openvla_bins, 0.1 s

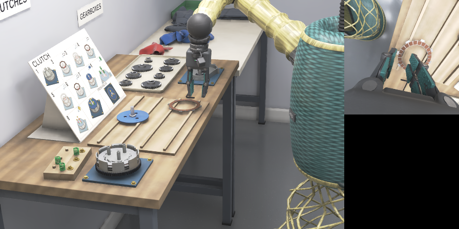R 90 -87 2023, -1 92 40, -98 -10 20, 35. Base. Camera 793, -3 -92 -39

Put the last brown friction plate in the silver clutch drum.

128 129 129 128 128 128 79 128 128 128
